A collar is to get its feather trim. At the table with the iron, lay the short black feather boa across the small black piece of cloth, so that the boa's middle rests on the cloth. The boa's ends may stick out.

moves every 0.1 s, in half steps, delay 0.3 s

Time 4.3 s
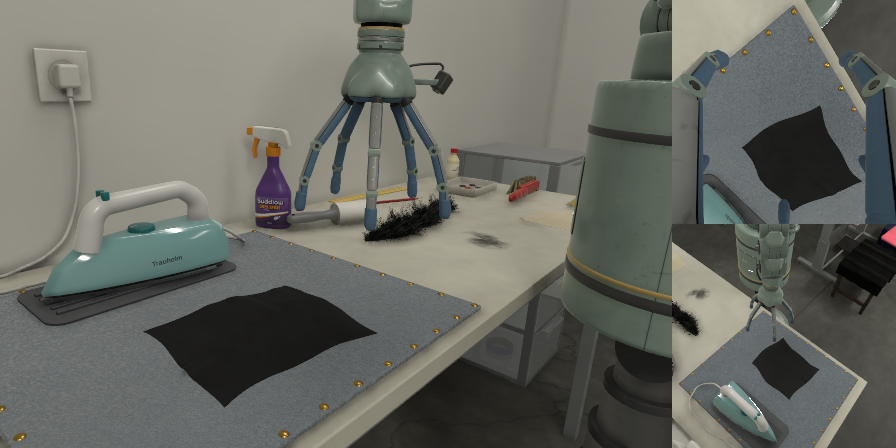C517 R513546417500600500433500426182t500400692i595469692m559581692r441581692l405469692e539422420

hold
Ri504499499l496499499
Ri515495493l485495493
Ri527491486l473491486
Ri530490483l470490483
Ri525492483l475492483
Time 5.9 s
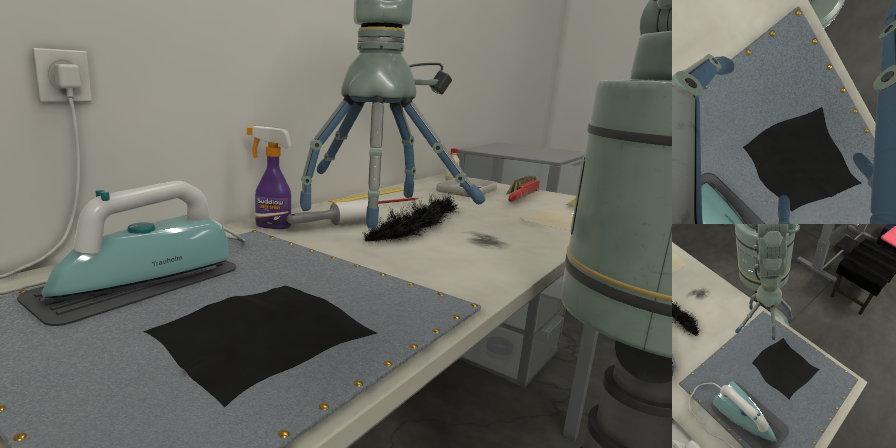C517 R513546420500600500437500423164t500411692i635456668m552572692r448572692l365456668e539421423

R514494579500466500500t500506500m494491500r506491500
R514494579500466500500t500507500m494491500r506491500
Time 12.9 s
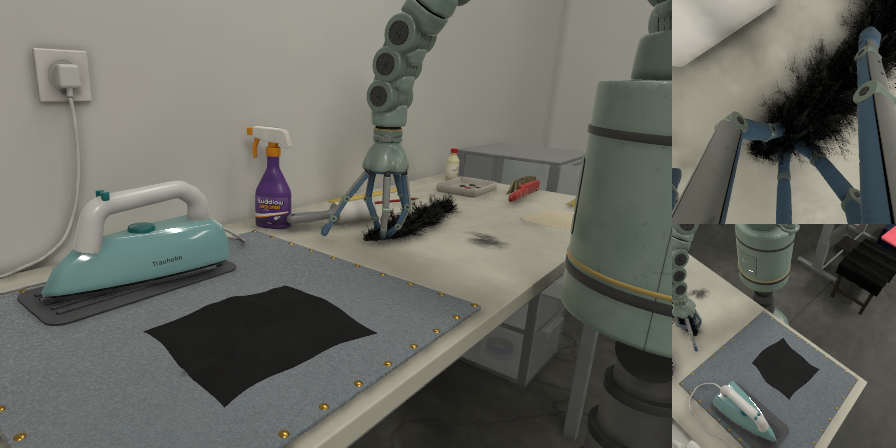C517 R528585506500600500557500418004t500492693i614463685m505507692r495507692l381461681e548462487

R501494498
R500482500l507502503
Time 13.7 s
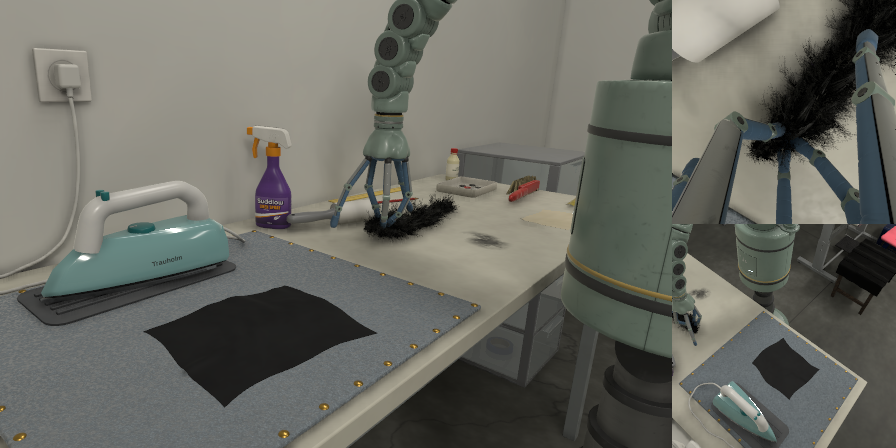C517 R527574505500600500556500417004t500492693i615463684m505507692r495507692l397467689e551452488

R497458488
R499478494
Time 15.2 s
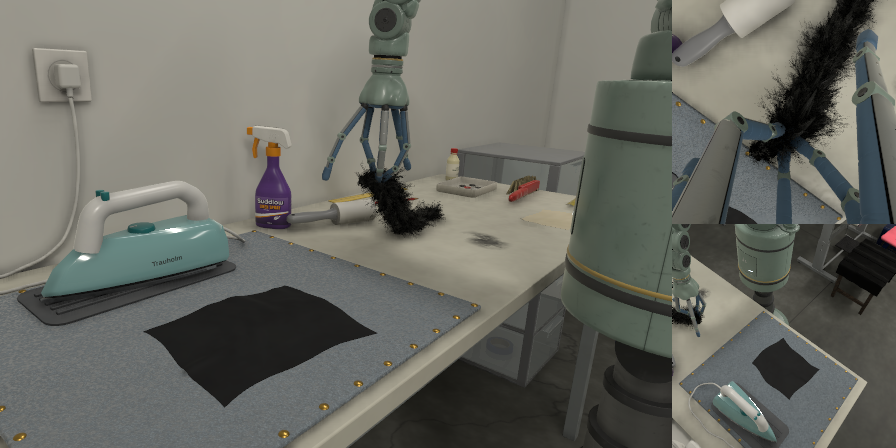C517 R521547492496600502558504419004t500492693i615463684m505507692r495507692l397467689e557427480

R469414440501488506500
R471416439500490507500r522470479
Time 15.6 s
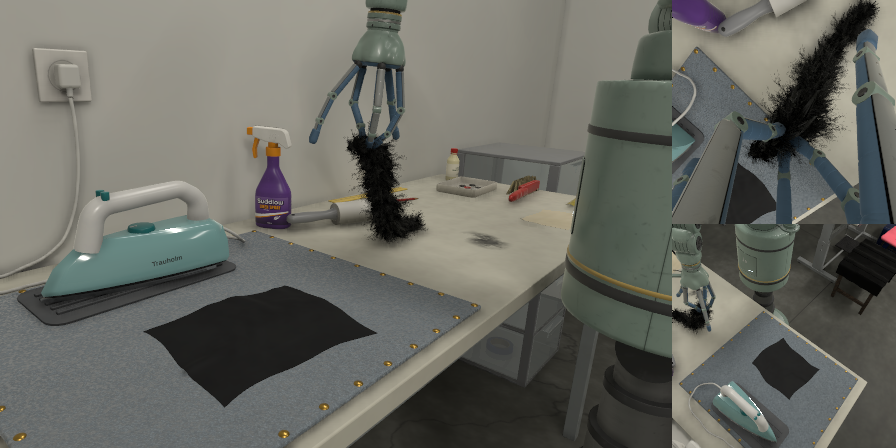C517 R514527478490599503565509425004t500492693i615463684m505507692r495507692l397467689e560414470

R465422432502488507500
R461434424502486507500
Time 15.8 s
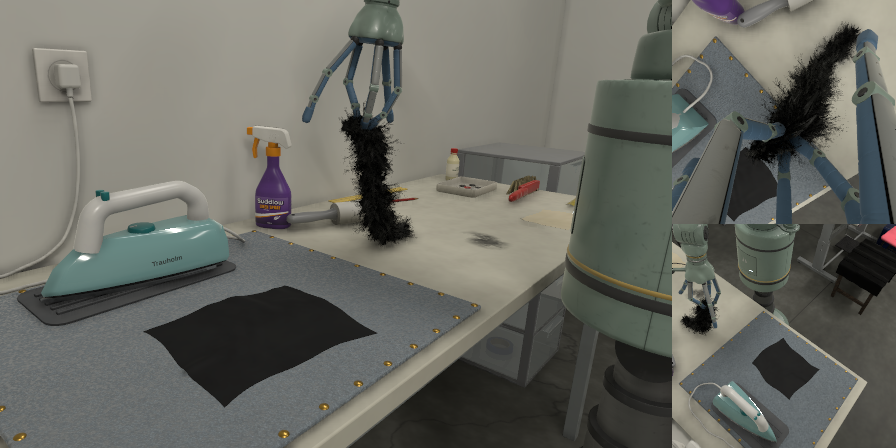C517 R510518471487599503568511428004t500492693i615463684m505507692r495507692l397467689e562408465

R459452418502484504500
R458480409500484503500
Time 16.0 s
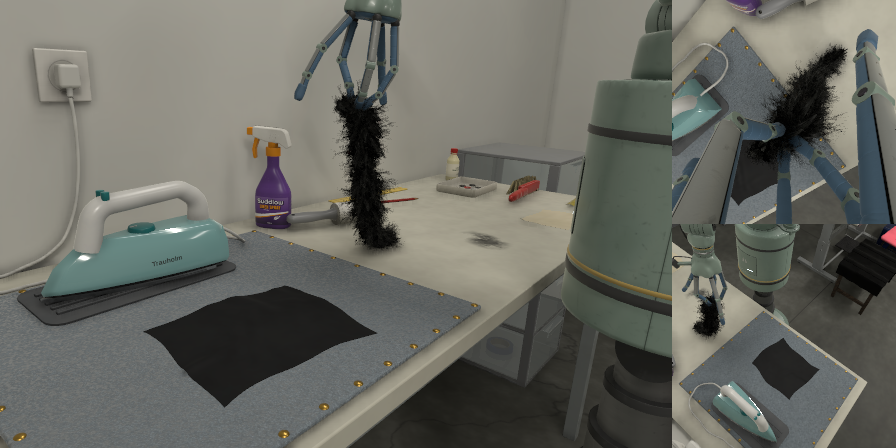C517 R507511466485599504570513430004t500492693i615463684m505507692r495507692l397467689e562403459

R458508405500484503500
R462536410500484503500
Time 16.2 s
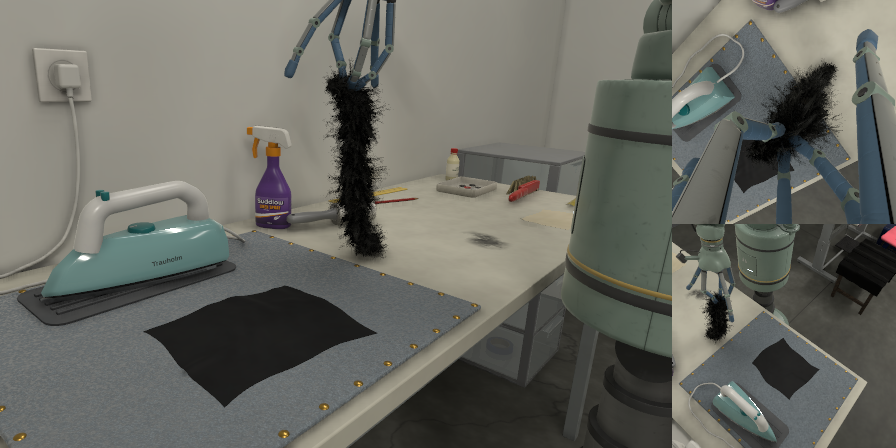C517 R502504456482598504575516435004t500492693i615463684m505507692r495507692l397467689e561400453

R464556414499486502500
R466568421497488500500
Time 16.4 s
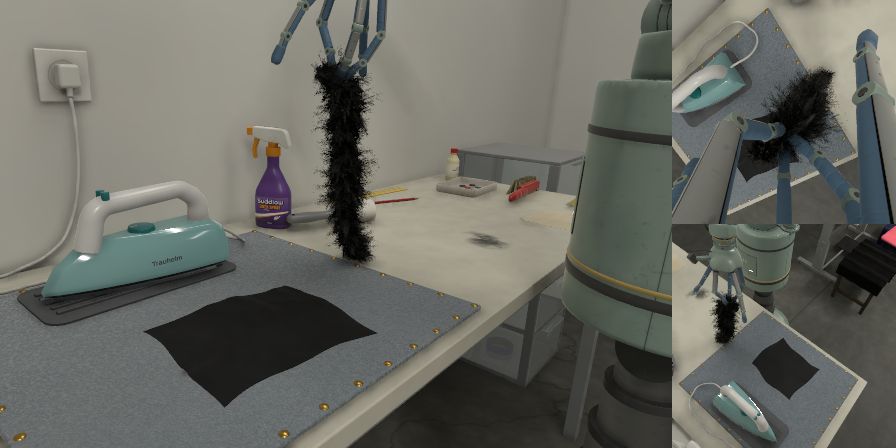C517 R497504445481598503578517440004t500492693i615463684m505507692r495507692l397467689e557400446

R467570424499488502500
R470574426499488502500
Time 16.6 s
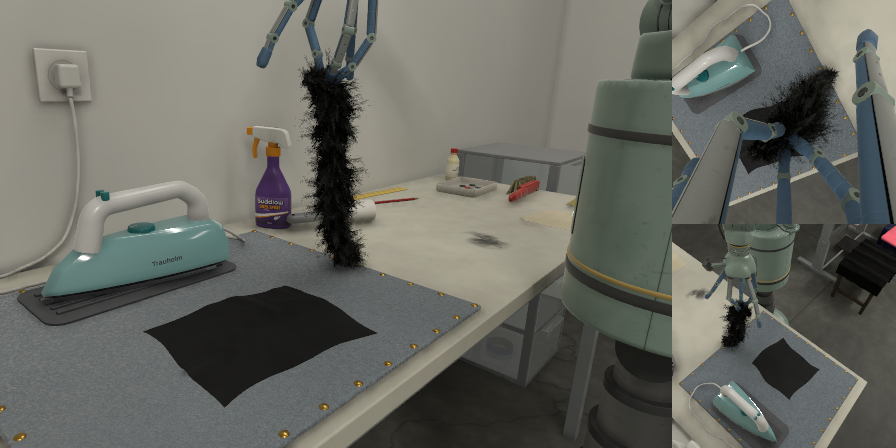C517 R493509436481598503581517444004t500492693i615463684m505507692r495507692l397467689e551403440

R470574426499488502500
R469576427499490502500
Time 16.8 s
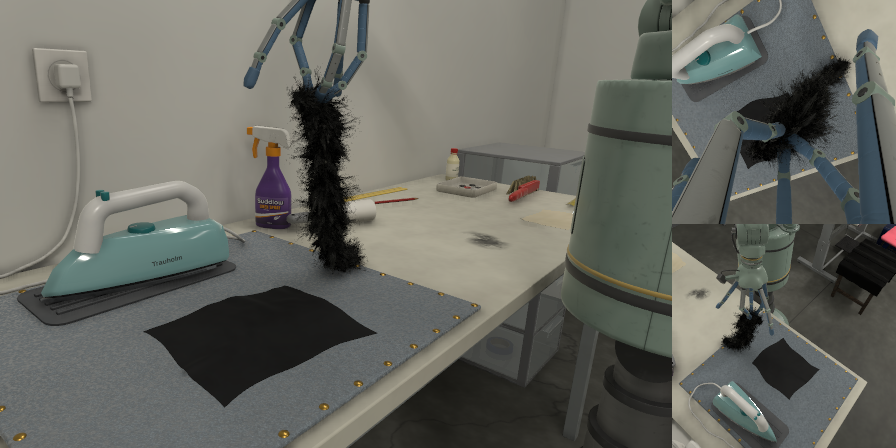C517 R490517428482598502584517448004t500492693i615463684m505507692r495507692l397467689e546408434

R469576427499490502500
R467574426499488502500
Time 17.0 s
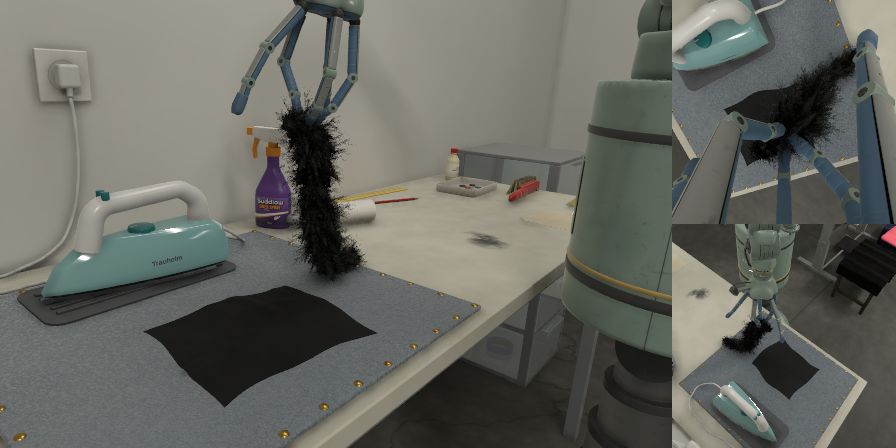C517 R487523421481598501585517450004t500492693i615463684m505507692r495507692l397467689e540414428

R467574426498488503500
R468576429498488503500
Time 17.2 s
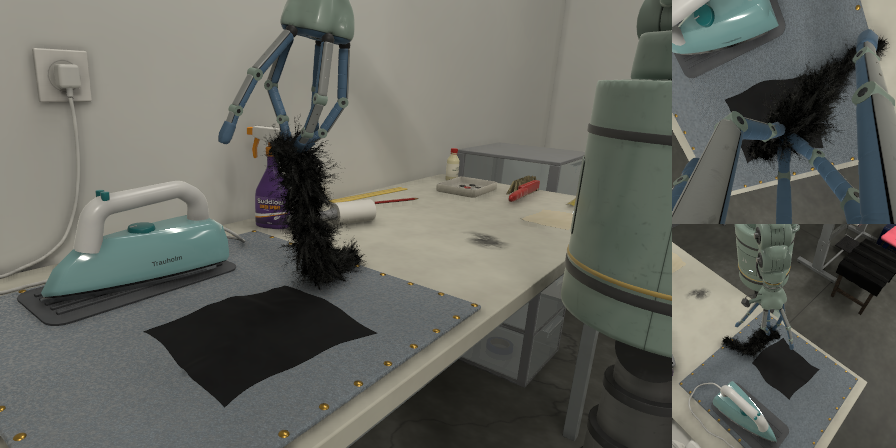C517 R484531414482598500587516454001t500491694i615463684m503504690r496506692l397467689e535420421

R468574429498490503500
R471578429499490502500
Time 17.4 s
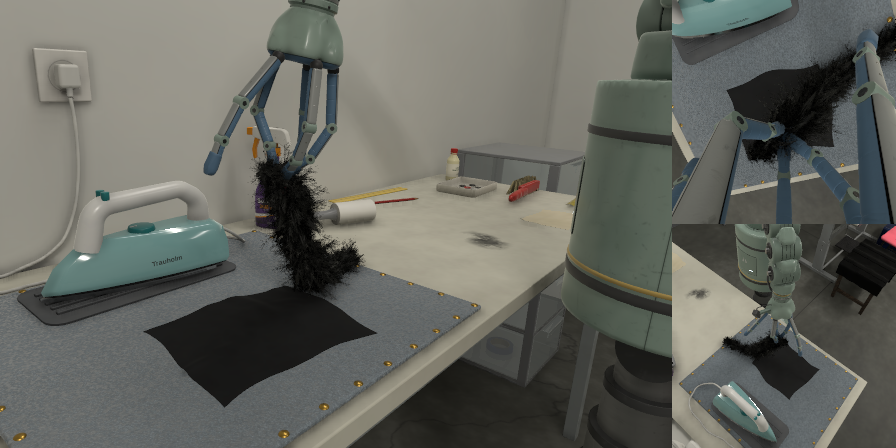C517 R480541403482598499590516459000t500492693i615463684m502503689r496506692l397467689e531427414

R466576428499488502500
R468576429499488502500
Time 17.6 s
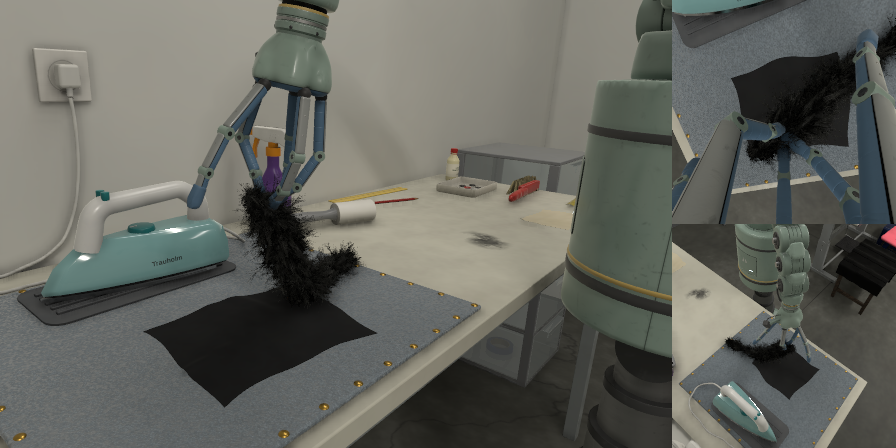C517 R478546398482598498591516461000t500492693i615463684m502503689r496506692l397467689e528435407

R468574429498490503500
R470570433498490503500
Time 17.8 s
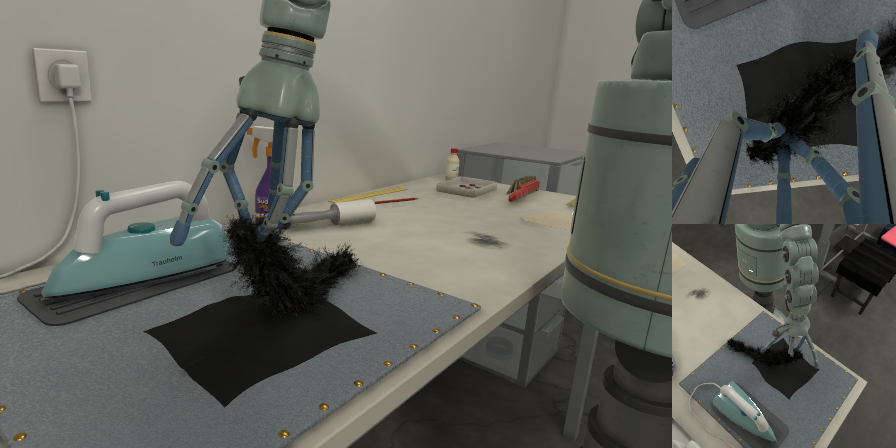C517 R474556388483598497593515466000t500492693i615463684m502503689r496506692l397467689e525443400

R473564443499490502500
R477556451499492502500
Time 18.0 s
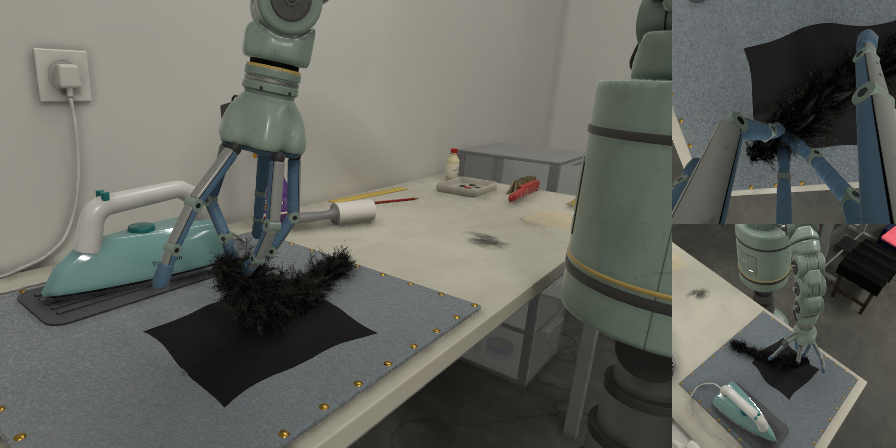C517 R471562382483598496594515469000t500492693i615463684m502503689r496506692l397467689e523452392

R476546458498494503500
R482538467498496503500
